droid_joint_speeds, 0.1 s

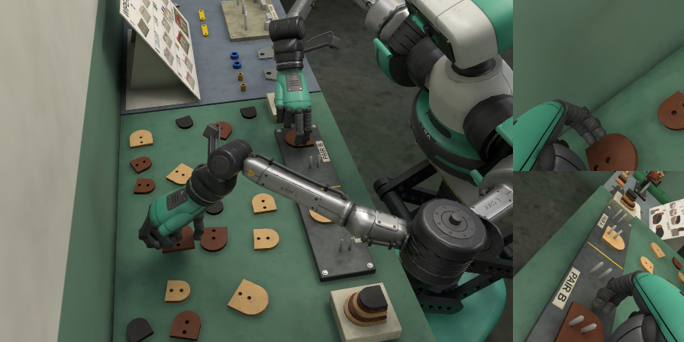R joints 144 73 -117 130 -57 56 147, 403 -131 906, 2 2 -100, 14 99 2, 61, tips 15 6 125, 23 82 126, 6 82 126, -9 41 60, -21 40 55. L joints 114 28 -88 73 70 -67 43, 719 103 917, 2 0 -100, -100 9 -2, 56, tips 14 -9 124, 24 -80 126, 7 -80 126, -10 -41 61, -21 -40 55. Torso joints 130. Camera 711 658 1624, -18 -68 -71, -96 27 -1

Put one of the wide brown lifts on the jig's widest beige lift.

[0.15, -0.04, -0.13, -0.42, -0.03, 0.04, 0.15, 0.29, 0.002, 0.011, 0.000, 0.000, 0.000, 0.000, 0.000, 0.000, 0.000, 0.000, 0.000, 0.000, 0.000, 0.000, 0.000, 0.20, -0.10, -0.07, 0.89, -0.33, -1.16, 1.93, 0.57, 0.000, 0.000, 0.000, 0.000, 0.000, 0.000, 0.000, 0.000, 0.000, 0.000, 0.000, 0.000, 0.000, 0.000, 0.000, 0.003]
